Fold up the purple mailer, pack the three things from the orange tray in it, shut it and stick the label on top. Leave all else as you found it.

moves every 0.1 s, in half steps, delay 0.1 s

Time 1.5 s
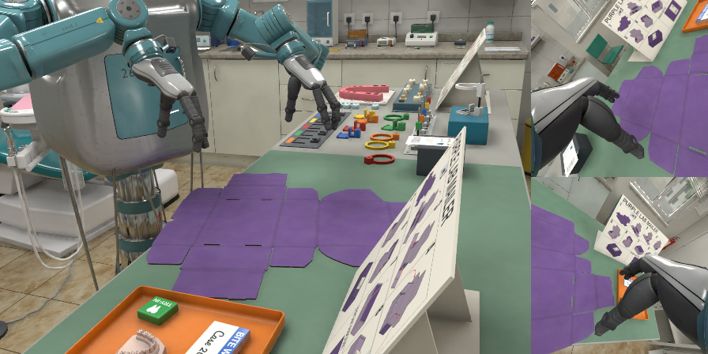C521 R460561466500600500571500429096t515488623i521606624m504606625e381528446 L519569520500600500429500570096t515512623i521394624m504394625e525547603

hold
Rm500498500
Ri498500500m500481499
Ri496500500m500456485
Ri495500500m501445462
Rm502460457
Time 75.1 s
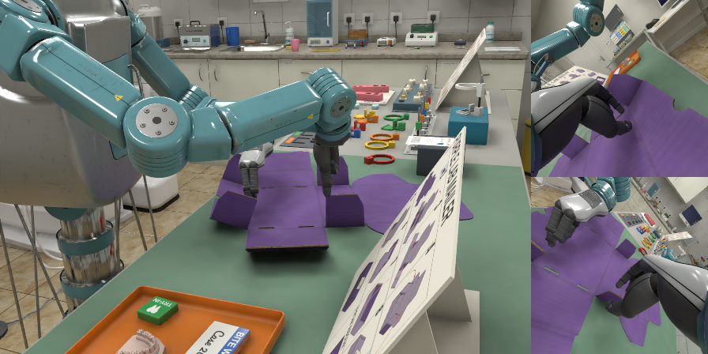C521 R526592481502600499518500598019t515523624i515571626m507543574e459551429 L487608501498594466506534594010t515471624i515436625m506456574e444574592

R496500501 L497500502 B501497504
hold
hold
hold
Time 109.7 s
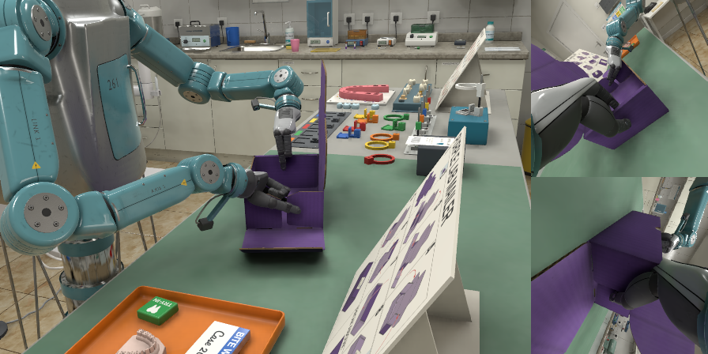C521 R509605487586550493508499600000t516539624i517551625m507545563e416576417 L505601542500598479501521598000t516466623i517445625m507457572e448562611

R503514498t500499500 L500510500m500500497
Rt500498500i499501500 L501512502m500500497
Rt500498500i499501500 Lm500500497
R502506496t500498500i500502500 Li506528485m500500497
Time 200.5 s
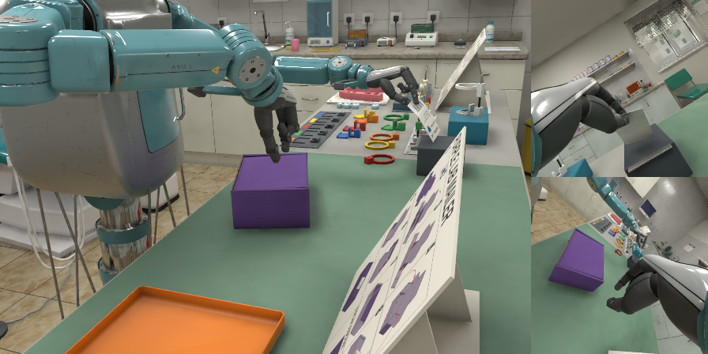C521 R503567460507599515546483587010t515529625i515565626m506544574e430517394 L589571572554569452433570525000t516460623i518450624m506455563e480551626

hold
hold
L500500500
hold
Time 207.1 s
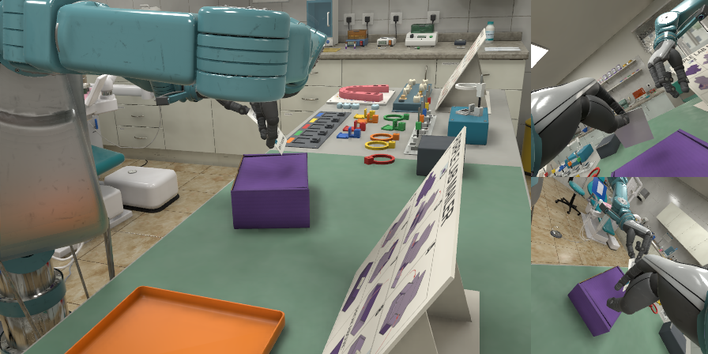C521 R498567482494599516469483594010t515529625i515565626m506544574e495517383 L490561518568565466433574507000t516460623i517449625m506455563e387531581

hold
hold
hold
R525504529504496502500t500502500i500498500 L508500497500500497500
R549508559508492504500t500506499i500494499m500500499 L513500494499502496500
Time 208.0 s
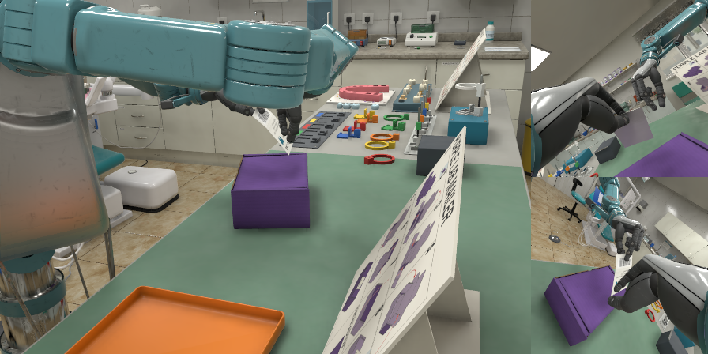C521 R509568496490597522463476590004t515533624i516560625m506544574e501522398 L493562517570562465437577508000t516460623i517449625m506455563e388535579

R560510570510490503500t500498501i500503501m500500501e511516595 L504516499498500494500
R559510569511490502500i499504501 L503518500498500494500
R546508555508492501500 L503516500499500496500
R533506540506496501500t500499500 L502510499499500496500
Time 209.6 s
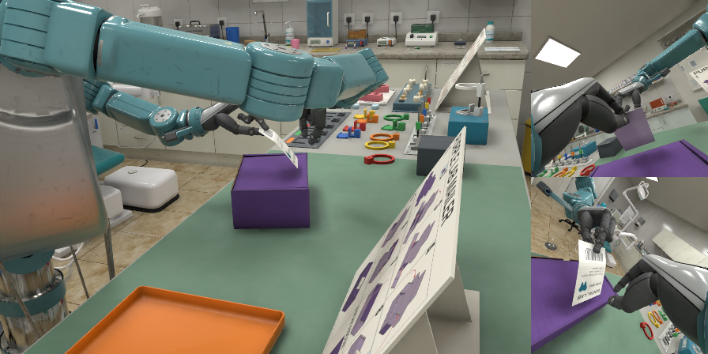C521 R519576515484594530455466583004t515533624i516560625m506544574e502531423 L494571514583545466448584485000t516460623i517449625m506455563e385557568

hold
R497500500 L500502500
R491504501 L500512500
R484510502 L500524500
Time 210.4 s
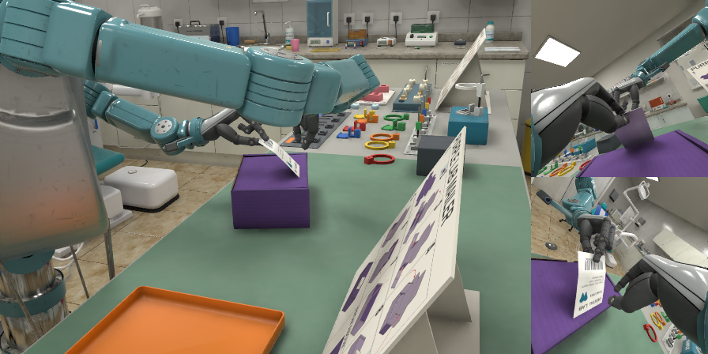C521 R514579515484594530455466583004t515533624i516560625m506544574e502533420 L494577514583545466448584485000t516460623i517449625m506455563e384560566

R472532502 L481540501500498497500
R478532501 L483534500
R486528500 L487526499
R491524501 L491518501
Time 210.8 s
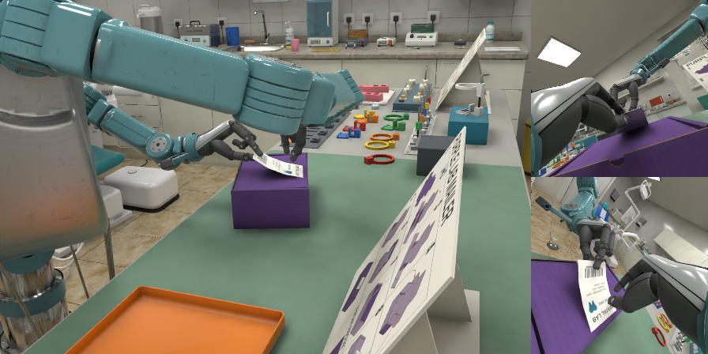C521 R508586515484594530455466583004t515533624i516560625m506544574e501535419 L490586514583544467449585485000t516460623i517449625m506455563e381563564

R494520502 L497510502
R497516500
R500512500
R500510500
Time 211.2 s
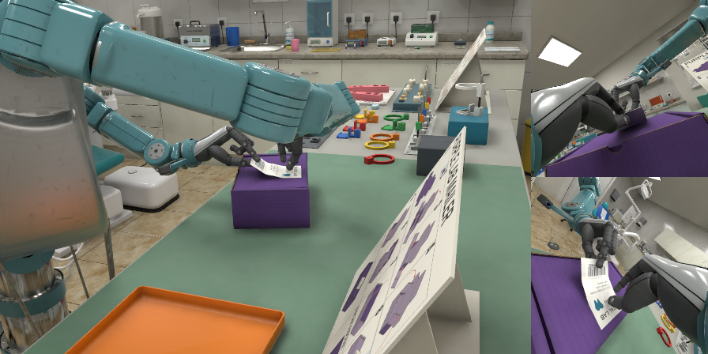C521 R507590515484594530455466583004t515533624i516560625m506544574e500538419 L489588514583544467449585485000t516460623i517449625m506455563e381564564

R500512500
R500516500 Lt503493498i501508497
Lt501498499i500503499
Rt499496501 L501502502t500501500i500499500
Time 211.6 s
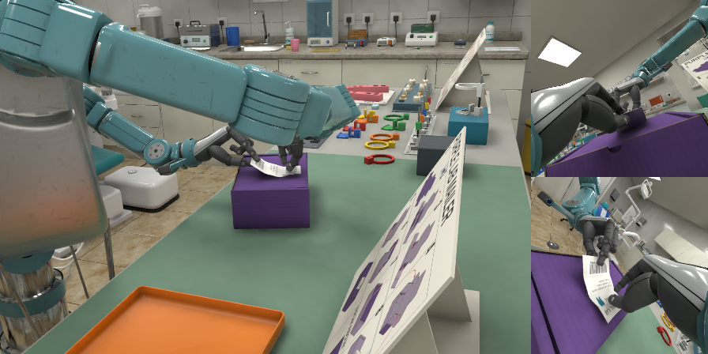C521 R507591515484594530455466583001t516536623i516560625m506544574e500538419 L489588514583544467449585485000t516460623i517449625m506455563e381564564

Rt499495502 Lt500501500i500499500
Rt499494502 Lt500502500i500498500
L500500500t500502500i500497500
Rt498493502 Lt500507500i499492500m500500502
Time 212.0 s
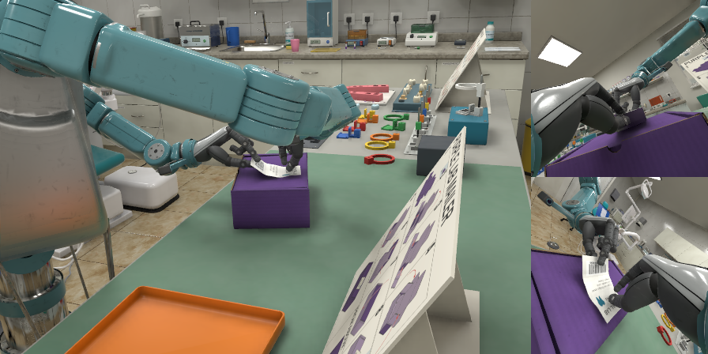C521 R507591515484594530455466583000t516536624i516560625m506544574e500538419 L489588514583544467449585485000t516462623i517448625m506455563e381564564

Rt498493502 L497502500t500510500i499491500
Rt498492502 L493502500t500510501i499492501m500501507
L488502501t501508501i499495501m500503506
Rt498491502 L484500502t501505501i499498500m500501506
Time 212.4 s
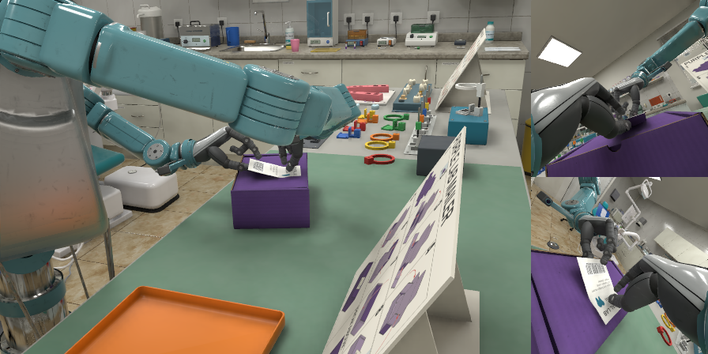C521 R507591515484594530455466583001t516536624i516560625m506544574e500538419 L489588514583544467449585485009t514471624i516439625m506456566e380564564

R497514500t497490502 L481500501m500500505
Rt496488502 L480500499
Rt495487502 L478500501t502500500
Rt495486502 L474498501t503499500
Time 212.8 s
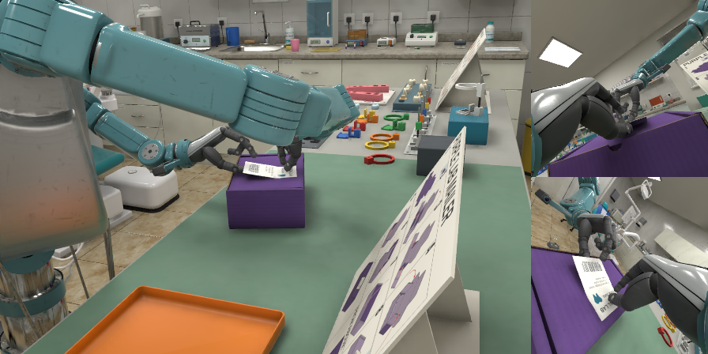C521 R507591515484594530455466583000t517537623i516560625m506544574e500538420 L485588514584544467449585485014t514475625i516437625m506457573e378564565

Rt494485503 L467494501t503498500m500500501e477492516
Rt494485503 L462490502
Rt493484503 L472492502t502498499
Rt494484503 Lt500496499
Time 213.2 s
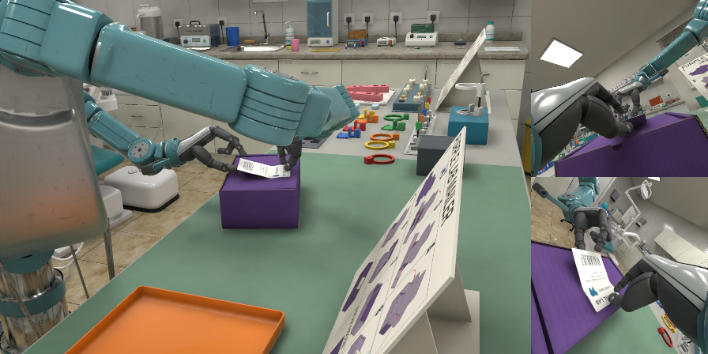C521 R506591515483594530455465582000t517537623i516560625m506544574e500538420 L479587514583544467449585485012t516474625i515437625m506457574e373563567

Rt494483503 Lt499496500
hold
Rt494482502
hold
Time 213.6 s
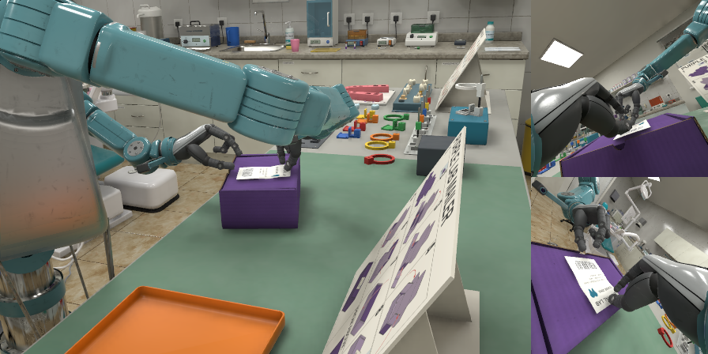C521 R506591515483594530455465582001t516536624i516560625m506544574e500538420 L478587514583544467449585485008t516470624i515437625m506457574e372563568

Rt494482502 L504502499
Rt493481502 L506502501
hold
hold
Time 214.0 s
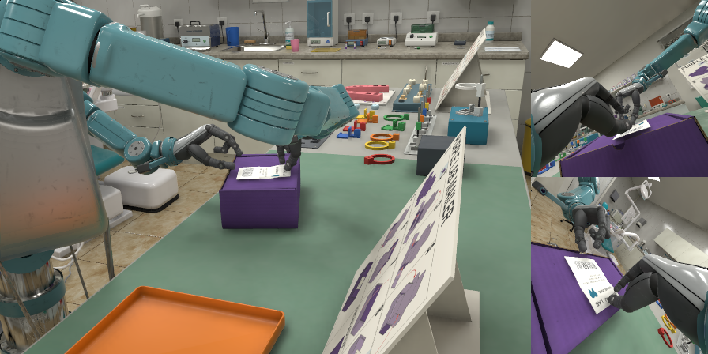C521 R506591516483594530455465582002t516535624i516560625m506544574e500538420 L478587514583544467449585485008t516469624i515437625m506457574e372563568

Rt493481502
Rt493480502
Rt493480503 L489502498501502502500t499495500i500504500
L465504495500508507500
L450516489499510513500t500495500i500504500
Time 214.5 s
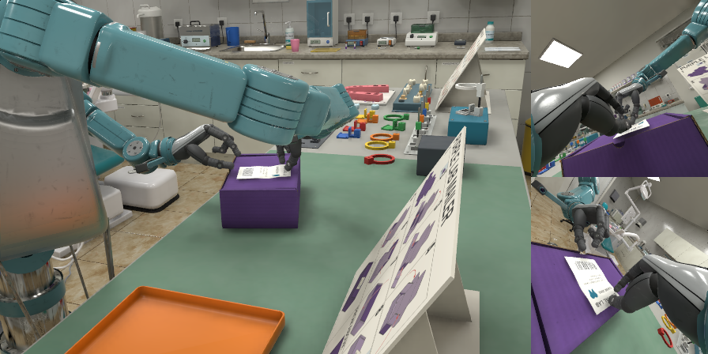C521 R506591516483594531455465582002t515534624i516560625m506544574e500538420 L476587514583545466448584486004t515467625i515439625m506457574e371563568

Rt494479502 L451534479500506517500t500495500i500504500
L467546474500504517500t500495500i500504500
L494550477500504514500t500495500i501505500
R505516494 L513544484501502512500t500495500i501505500e521508488
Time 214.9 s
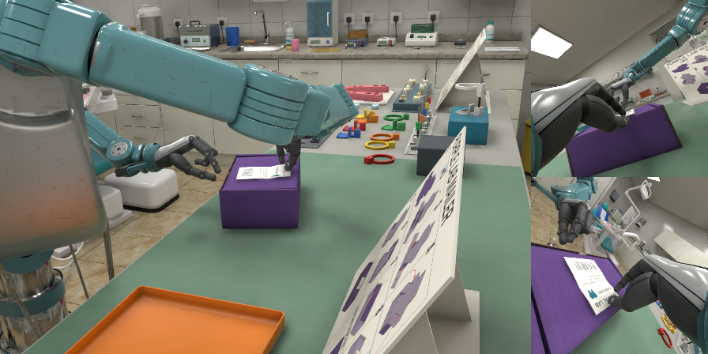C521 R506590516483594531455465582003t515534625i516560625m506544574e500538420 L467595510575554462438578488000t515461625i516444625m506457574e365563570

R503512493 L519528492501502509500i501505500
R495510493 L516512498t500495499i500504499
R483510493 L508504501500500503500t501490497i501509497m500500498
R471512494 Lt501493498i501504498m500500497
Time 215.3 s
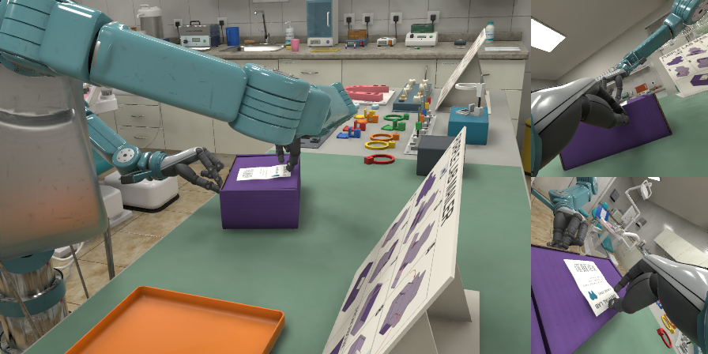C521 R505590515484594531455466583008t510529625i516560625m506544574e500538419 L469600508572558462434575489000t515459625i516448626m506457574e369564568

R462512495t502487501 Lm500500497
R456514497t506491501 Lt501495498m500500497
R453516496t509495501e500500490 Li500503499m500500497
R452516497t511499501e500500490
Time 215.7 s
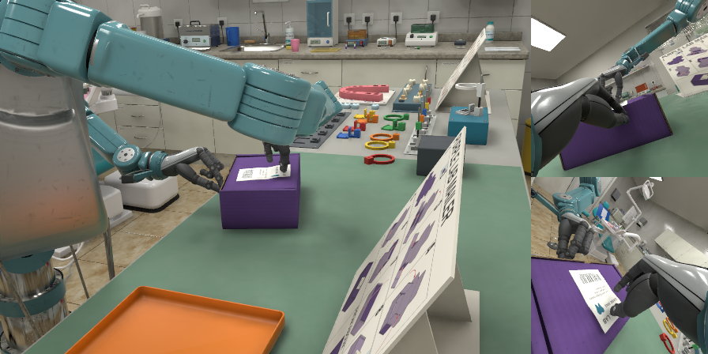C521 R498589515485594531455466583016t503521625i516560625m506544574e500537416 L470600508572558462434574489000t515458625i517447625m506457570e369564568

R451516500t513502501e498502494
R451514500t514503501
R453514499t514504501 Lt500496498
R458512500t510503501 Li501502499
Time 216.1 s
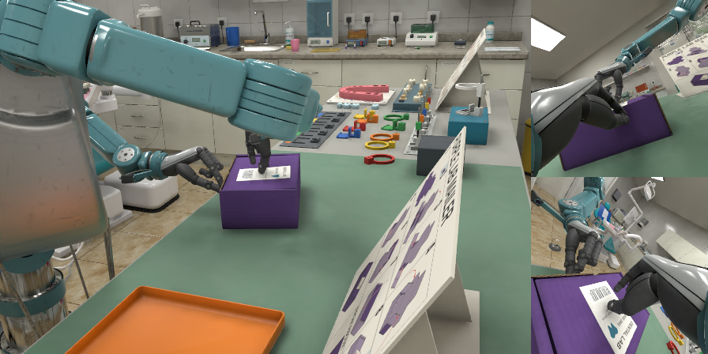C521 R489590515485594530455466583010t514527625i516560625m506544574e501536414 L470600508572558462434574489000t515459625i517448625m506457569e369564568

R463508499t507503500
R468508500t503501500
R478506501t501501500
R487496499
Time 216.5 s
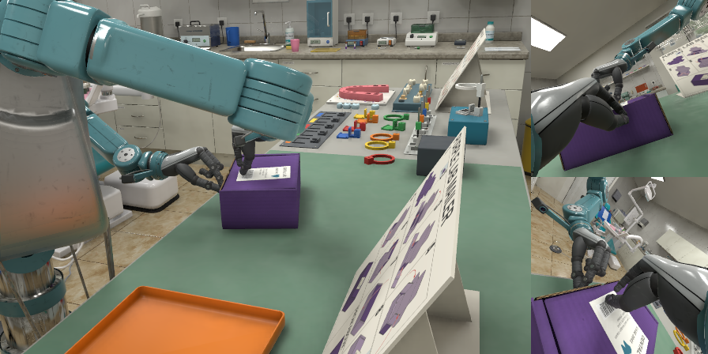C521 R482591515484594530455466583004t521532625i516560625m506544574e501536414 L470600508572558462434574489000t515458624i517447625m506457569e369564568

R494478499t499500500
R500472500t496500500 Lt500497499i500502500
R500484500t495501500
R500496500t496501500 Lm500499499
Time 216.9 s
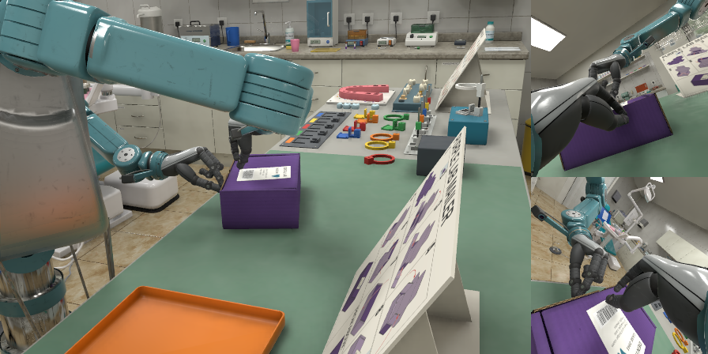C521 R481587515484594530455466583004t519533625i516560625m506544574e501534413 L470600508572558462434574489000t515458624i517447626m506457569e369564568

hold
hold
Rt499500500
hold
L499502498
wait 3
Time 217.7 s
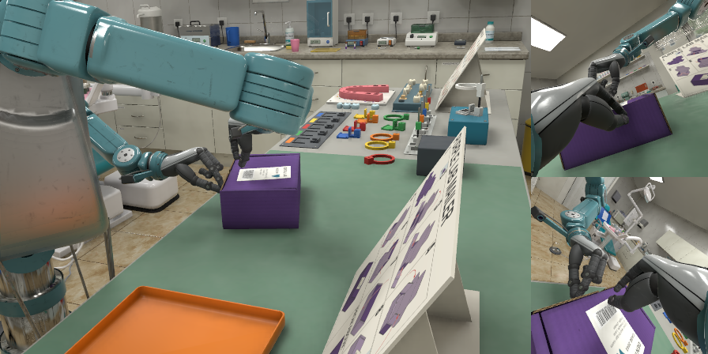C521 R481587515484594530455466583003t515533625i516560625m506544574e501534413 L470600508572558462434574489000t515459624i517447626m506456568e369564568

R505462487t500494499i500506500 L473476510
R512426469t500489499i500512500e507456465 L452450522i500501499
R523428442t500484500i500516501e500456438 L458434534t500506500i499493501m500501502
R534452420t500482500i500517500e488472420 L480430544t500522501i499478502m500501504
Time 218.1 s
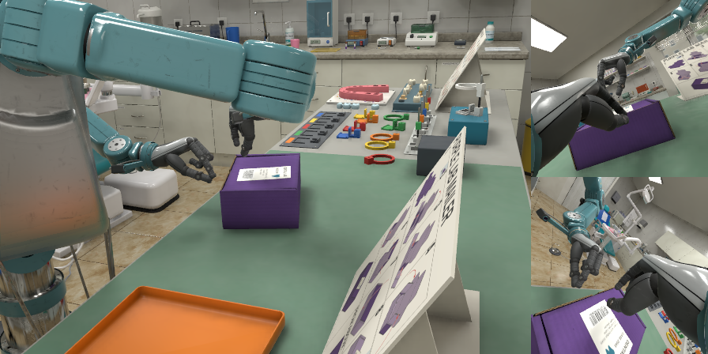C521 R483577511484594530455466583015t515526624i516568625m506544574e502529409 L463593511572558462434574489000t515459624i517446626m506456568e363561572

R540464408t500486500i500513500e480478416 L491430550t500532500i499472500m500500506
R539466406e475478420 L494430551t500527500i499475499
R539466406e470480423 L493428552t500515499i499486498
R537466410e469478432 L493430552i499495499
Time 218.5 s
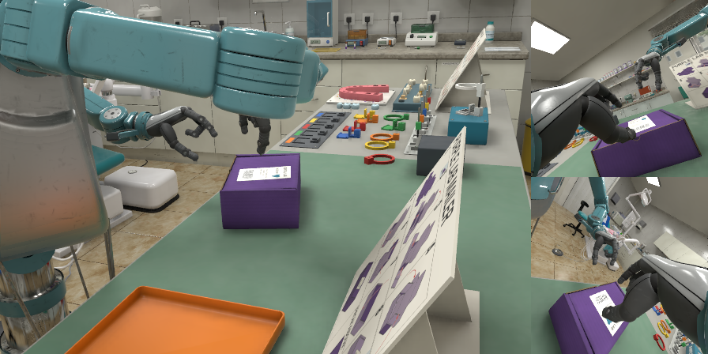C521 R491569491484594530455466583038t515510624i516583625m506544574e498523392 L461578522572558462434574489037t515489624i515417626m506456574e357551580

R530474425e472476444 L494444541t500501500
R522482445 L498460528i500501500
R512490472 L499478516
R506496491 Lt500499500
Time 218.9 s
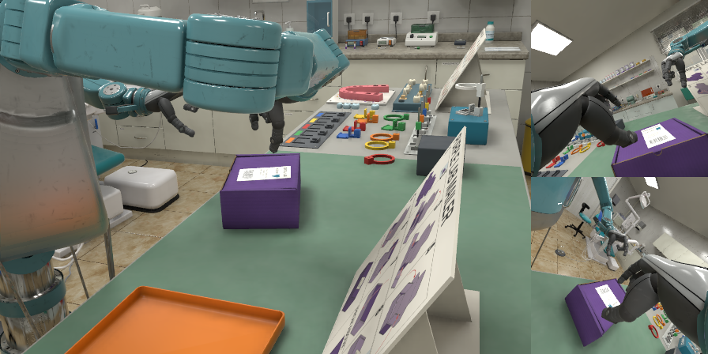C521 R497564477484594530455466583039t515510624i516584625m506544574e492519379 L460567530572558462434574489041t515492624i515415625m506456574e352541585

Li500501500
hold
hold
hold
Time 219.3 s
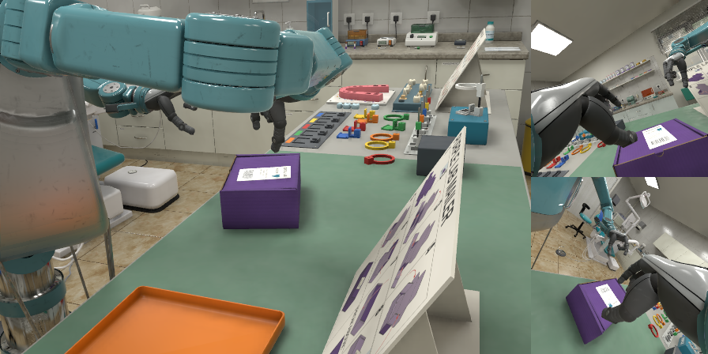C521 R497564476484594530455466583039t515510624i516584625m506544574e492518379 L460567530572558462434574489040t515491624i515416625m506456574e351540585

hold
L500500500
hold
hold
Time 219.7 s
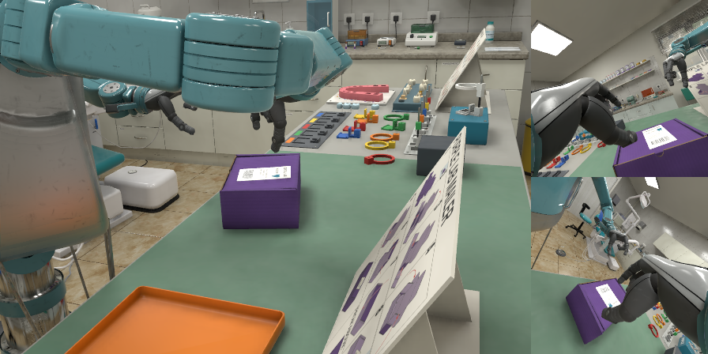C521 R497564477484594530455466583039t515510624i516584625m506544574e492518379 L460567530572558462434574489040t515491624i515416625m506456574e351541585

hold
hold
hold
hold
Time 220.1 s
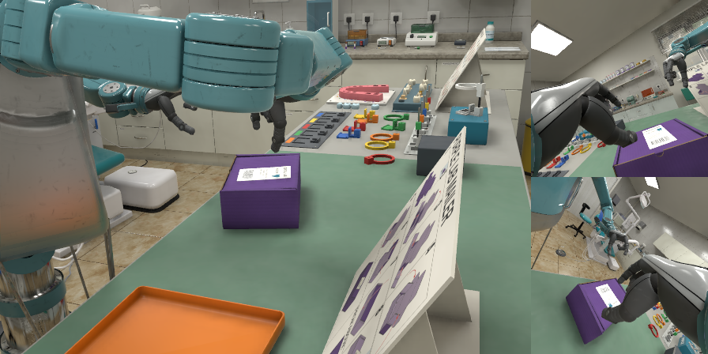C521 R497564477484594530455466583039t515510624i516584625m506544574e492518379 L460567530572558462434574489040t515491624i515416625m506456574e351540585

done
